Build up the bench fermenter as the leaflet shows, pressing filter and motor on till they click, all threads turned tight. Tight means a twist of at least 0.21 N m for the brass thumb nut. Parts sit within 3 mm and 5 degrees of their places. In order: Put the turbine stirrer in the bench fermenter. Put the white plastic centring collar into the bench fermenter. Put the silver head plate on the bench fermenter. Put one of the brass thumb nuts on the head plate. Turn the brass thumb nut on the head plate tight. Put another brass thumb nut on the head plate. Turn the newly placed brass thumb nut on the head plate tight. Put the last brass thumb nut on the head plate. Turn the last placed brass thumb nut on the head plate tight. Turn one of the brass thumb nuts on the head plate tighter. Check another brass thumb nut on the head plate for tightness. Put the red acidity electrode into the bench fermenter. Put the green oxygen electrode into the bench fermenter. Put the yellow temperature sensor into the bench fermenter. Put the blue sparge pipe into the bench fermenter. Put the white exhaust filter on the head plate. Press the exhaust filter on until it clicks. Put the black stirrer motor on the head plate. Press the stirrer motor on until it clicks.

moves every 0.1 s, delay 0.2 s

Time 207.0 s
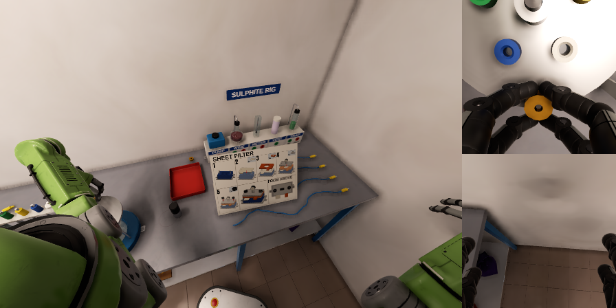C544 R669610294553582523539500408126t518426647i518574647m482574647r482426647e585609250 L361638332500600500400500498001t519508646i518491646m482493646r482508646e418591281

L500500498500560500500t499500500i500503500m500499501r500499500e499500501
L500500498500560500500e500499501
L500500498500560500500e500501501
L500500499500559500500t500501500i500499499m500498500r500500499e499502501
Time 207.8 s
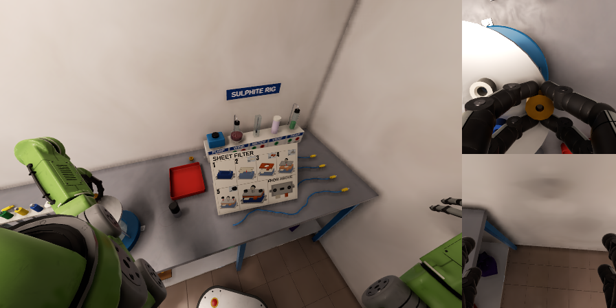C544 R669610294553582523539500408126t518426647i518574647m482574647r482426647e585609250 L362638332500600500516500599002t519509646i518491646m482493645r482509646e418591282

L500499499500557500500t499497499i500507498m500504499r500494499e500498501
L500500499500535500500t500498499i500503498m500502499r500497498
L500500498500513500500i500502499m500501500r500498499
Lt500499500i500501499m500499500r500499499
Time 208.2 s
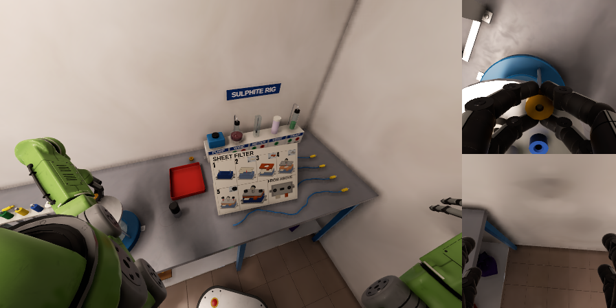C544 R669610294553582523539500408126t518426647i518574647m482574647r482426647e585609250 L362638332500600500583500555000t519508646i518492646m482493646r482508646e418591282

Lt499500500i500501500r500499500
Li500503500m500501500r500498500
Lt499502500i500499500m500498500r500501500
Lt500507500i500494500m500492501r500507500
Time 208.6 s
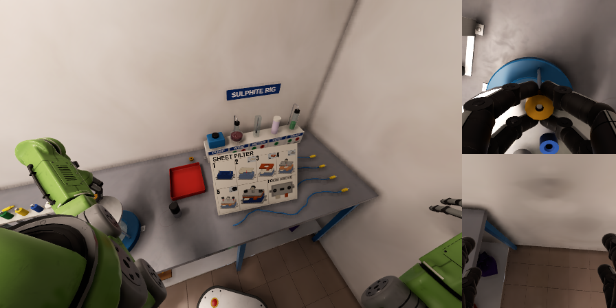C544 R669611294553582523539500408126t518426647i518574647m482574647r482426647e585609250 L361638332500600500586500551001t519509646i518491646m482493646r482509646e418591282

Lt500510500i500489500m500488501r500510500
L501499499t500510501i500489500m500488501r500510500
Lt499507500i500493500m500493500
Lt500502500i500497500
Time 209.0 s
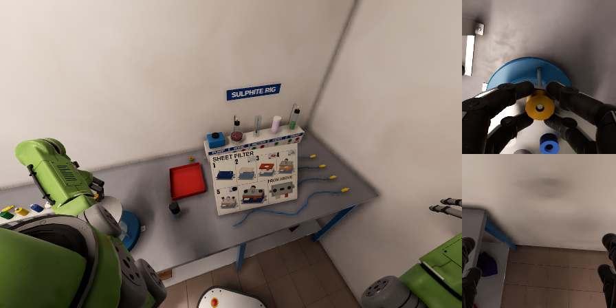C544 R669610294553582523539500408126t518426647i518574647m482574647r482426647e585609250 L362639331500600500586500551015t519516646i518485646m482485646r482515646e418591282

hold
L500500499501496500500
L500500499500476500500
L500499499500454500500
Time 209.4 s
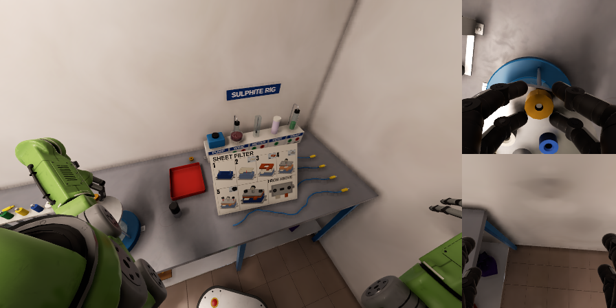C544 R669611294553582523539500408126t518426647i518574647m482574647r482426647e585609250 L362638332500600500585500553023t519520646i518480646m482480646r482520646e418591281

L500499499500443500500
L500500499500440500500
L500499499500440500500
L500499499500440500500e499506502
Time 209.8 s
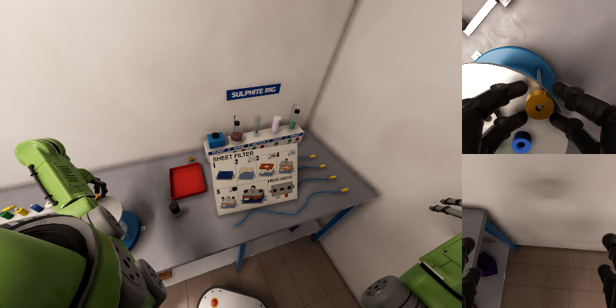C544 R669611294553582523539500408126t518426647i518574647m482574647r482426647e585609250 L362638332500600500536500593023t519520646i518480646m482480646r482520646e417594282

L500499499500440500500
L500500499500440500500e499502501
Re499500500 L500499499500440500500e500497500
L500499499500441500500e499497500
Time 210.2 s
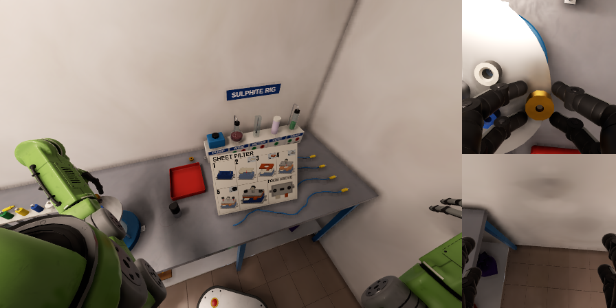C544 R669611294553582523539500408126t518426647i518574647m482574647r482426647e585609250 L361639332500600500441500581023t519520646i518480646m482480646r482520646e417598283

L501500499500441500500e499502501
L501500499500440500500e499502501
L500499499500440500500e499500500
L500499499500440500500e499499500
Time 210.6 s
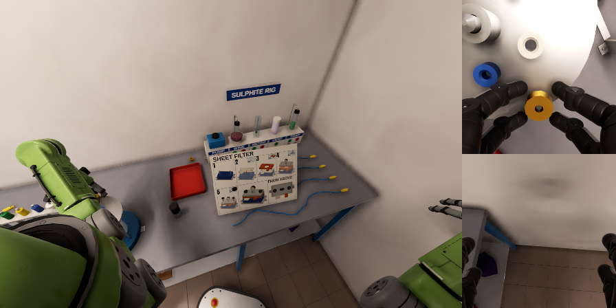C544 R669611294553582523539500408126t518426647i518574647m482574647r482426647e585610250 L362639332500600500400500507023t519520646i518480646m482480646r482520646e417598283

L500500498500440499500e499499500
L500500498500440499500e499499500
L500499499500441500500e499499500
L500499499500441500500e500501501
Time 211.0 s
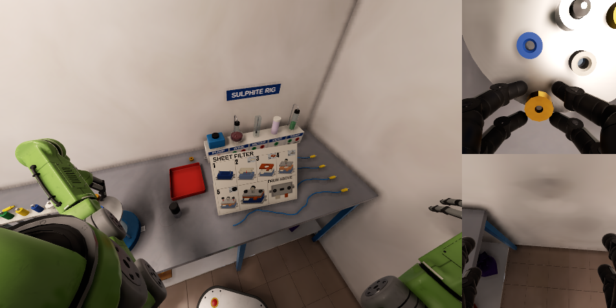C544 R669611294553582523539500408126t518426647i518574647m482574647r482426647e585610250 L362639332501600500424501435023t519520646i518480646m482480646r482520646e417598283

L500499499500440500500e499501501
L500499499500440500500e499500501
L500499499500440500500e499499500
L500500499500440500500e499499500
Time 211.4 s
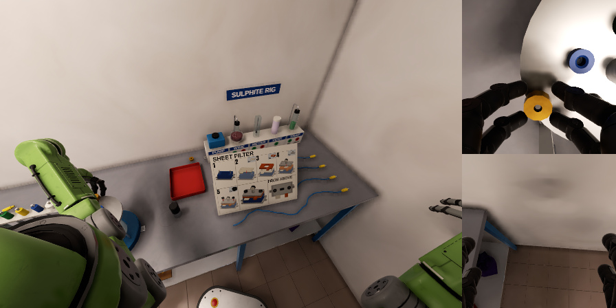C544 R669611294553582523539500408126t518426647i518574647m482574647r482426647e585609250 L361638332500600500512500401023t519520646i518480646m482480646r482520646e417598283

L500500499500440500500e499500500
L500499499500440500500e500501500
L500499499500440500500
L500499499500440500500
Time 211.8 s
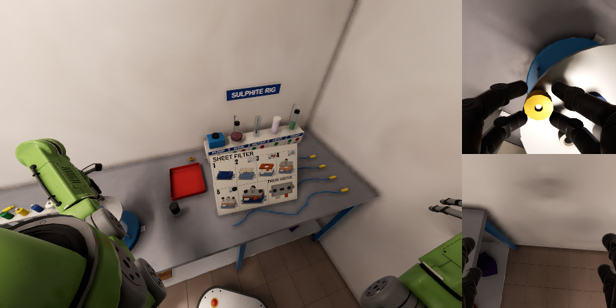C544 R669611294553582523539500408126t518426647i518574647m482574647r482426647e585610250 L362639332500600500584500446023t519520646i518480646m482480646r482520646e417598283

L500499499500440500500
L501500499500444500500
L500500499500465500500
L500499499500487500500
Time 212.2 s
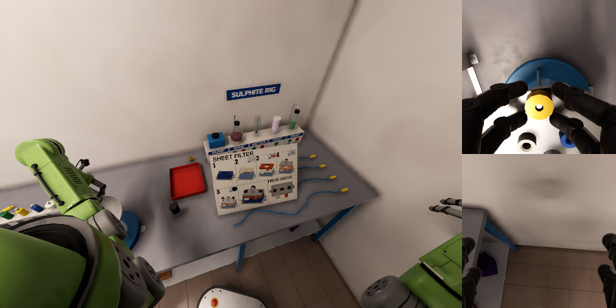C544 R669611294553582523539500408126t518426647i518574647m482574647r482426647e585609250 L362639332501600500596499529023t519520646i518480646m482480646r482520646e415603284

hold
hold
Lt500498500i500502500m500502500r500498500
Lt500496500i500505500m500504500r500496500
Lt500496500m500504500
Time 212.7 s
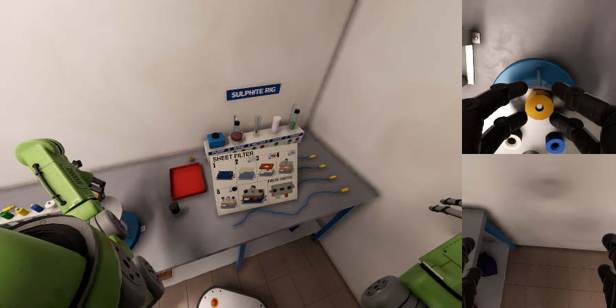C544 R669611294553582523539500408126t518426647i518574647m482574647r482426647e585609250 L361638332501600500592500540023t519520646i518480646m482480646r482520646e415603284

Lt500496500i500505500m500504500r500496500
Lt500496500i500505500m500504500r500496500
Lt500496500i500505500m500504500r500496500
Lt500496500m500504500r500496500
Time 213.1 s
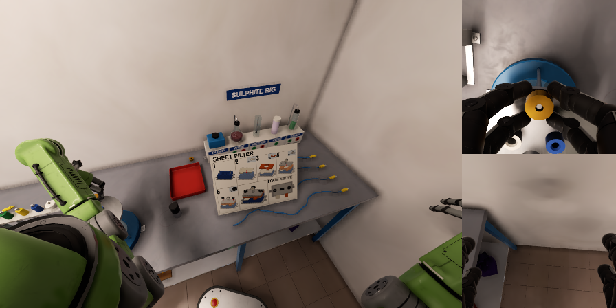C544 R669611294553582523539500408126t518426647i518574647m482574647r482426647e585609250 L361639332501600500592500539013t519515646i518486646m482484646r482516646e415603284

Li500504499m500504499r500497499
Lt500490496i500515493m500515494r500485494
Lt500489495i500517492m500516493r500485493
L500499498500504500500i500515493
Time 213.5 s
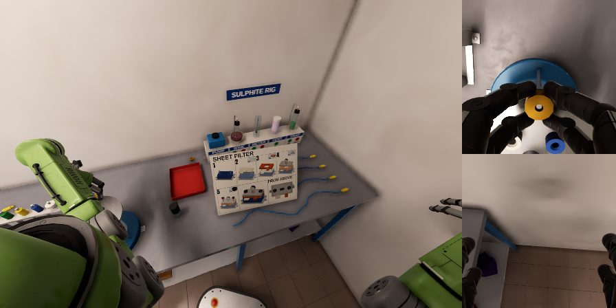C544 R669611294553582523539500408126t518426647i518574647m482574647r482426647e585609250 L361639332501600500592500539003t519511646i518491646m482490646r482510645e415603284

L501498498500524500500t499492496i500515493m500512494r500487494
Re500501500 L501498499501546500500t499492496m500512494r500486494e503490497
L501498499501558500500i500515493
L501498498501561501500t499491496m500513494
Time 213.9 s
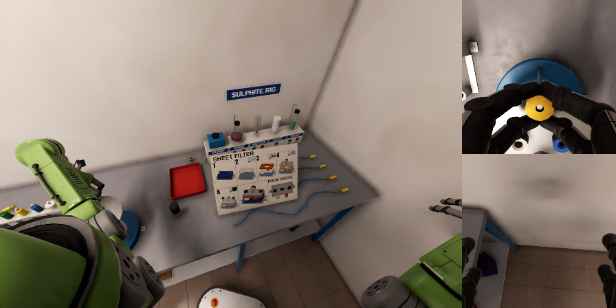C544 R669611294553582523539500408126t518426647i518574647m482574647r482426647e585610250 L362639331501600500600499507000t519507644i518494645m482494644r482507644e416602283

L501499498500560501500i500516492r500486493
L501498498500559500500t499493497i500514493m500512495r500487494
L500498498500560500500i500512494m500510495r500489495
L500499498500560500500t500495498i500510495m500508496r500491496
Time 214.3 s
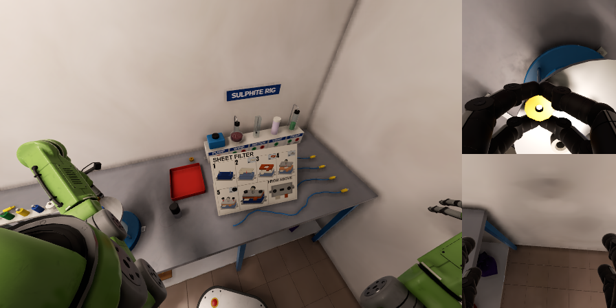C544 R669612294553582523539500408126t518426647i518574647m482574647r482426647e585611250 L362640332500600500576500435000t519506644i518494645m482494644r482507644e417599282

L501499498500560500500t500496499i500508497m500506498r500493498
L500499498500560500500t499497499i500507497m500505498r500494498
L500499498500559500500t499498499m500504498r500495498
L500499498500559500500t499499500i500505498m500502499r500497499e500497500
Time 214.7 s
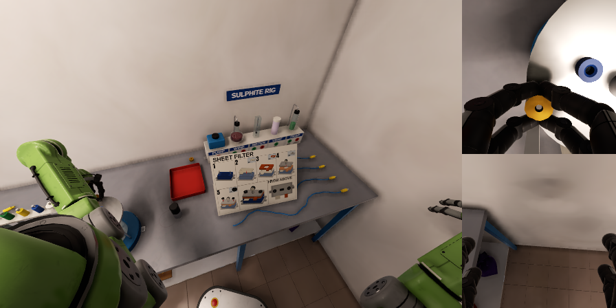C544 R669612294553582523539500408126t518426647i518574647m482574647r482426647e585611250 L361640332500600500498500400000t519506645i518493645m482494645r482507645e418595282

L500499498500560500500t499501500i500504499m500501500r500499500
L500499498500560500500i500502499e500499501
Re499497500 L500499498500560500500t500501500i500501499m500500501r500500501e499503501
L500499498500560500500
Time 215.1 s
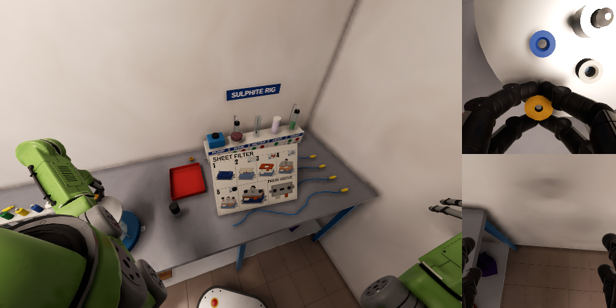C544 R669611294553582523539500408126t518426647i518574647m482574647r482426647e585610250 L361639332500600500422500437000t519507645i518492646m482493645r482507645e418592281

L500500498500560500500t500501501i500501500m500499501r500501500e500498500
L500500498500560500500i500502500e500501501
L500500498500560500500e499503501
L500500498500560500500m500498500e500501501
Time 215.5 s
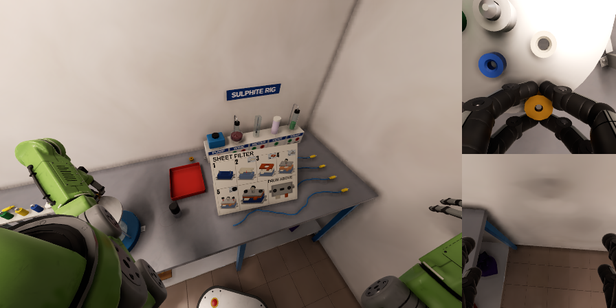C544 R669611294553582523539500408126t518426647i518574647m482574647r482426647e585609250 L361638332500600500402500520000t519508646i518491646m482493646r482508646e418591281

L500500498500560500500t499501500i500501500e500499500
L500500498500560500500e500500500
L500500499500559500500e500500500
L500500499501560500500m500498501e500501500
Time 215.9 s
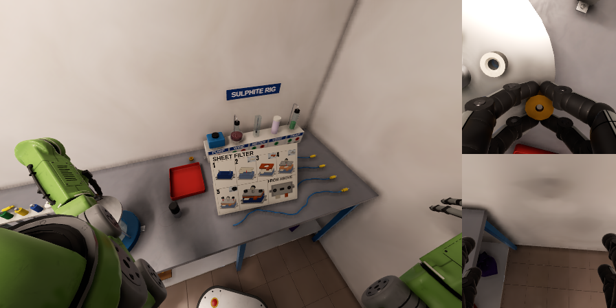C544 R669610294553582523539500408126t518426647i518574647m482574647r482426647e585609250 L361638332500600500453500588000t519508646i518492646m482493645r482509646e418591282

L500499499501560500500i500499500e500500500
L500499499500560500500e500501500
L500500499500560500500i500501500
Re500499500 L500500499500556500500i500501500e500500500
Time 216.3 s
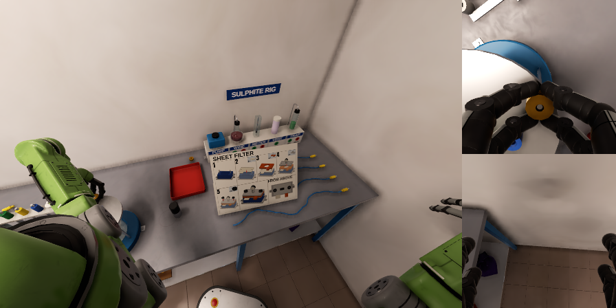C544 R669610294553582523539500408126t518426647i518574647m482574647r482426647e585609250 L362638332500600500548500588001t519508646i518492646m482492646r482509646e418591282

L500499498500536500500
hold
Li500499500
hold
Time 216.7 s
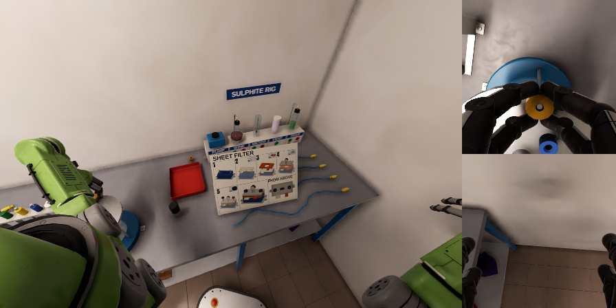C544 R669610294553582523539500408126t518426647i518574647m482574647r482426647e585608250 L361638332500600500586500551001t519509646i518492647m482492646r482509646e418590282

L501500499
Lt500502501i500498500m500497501r500502501
Lt500509501i500492500m500491501r500508501
Lt500517501i500484500m500483501r500516501
Lt499518500i500482500m500481500r500518500
hold
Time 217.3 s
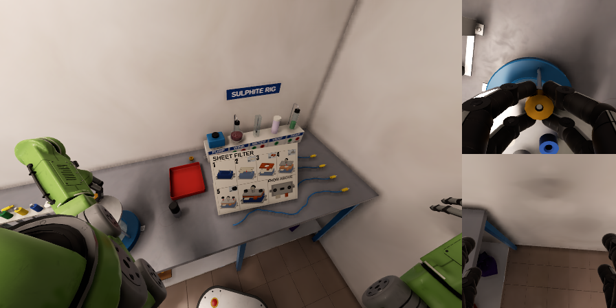C544 R669610294553582523539500408126t518426647i518574647m482574647r482426647e585609250 L362638332500600500586500552016t519517647i518485647m482485647r482516647e418591282

Lm500493500
Lt500502500
hold
L500495499
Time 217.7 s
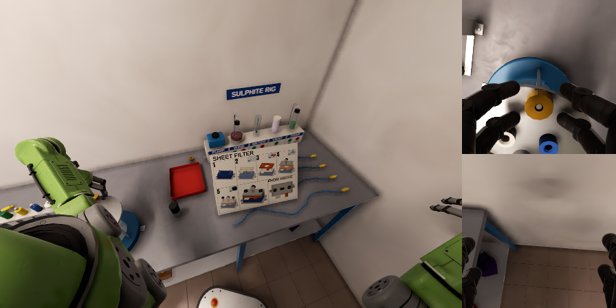C544 R669610294553582523539500408126t518426647i518574647m482574647r482426647e585608250 L362638332500600500586500552041t518529646i518472647m482472647r482529647e418590282

L500485499
L503478506501501501500
L511475522503502504500
L519480537505503507500
L525487548507504509500
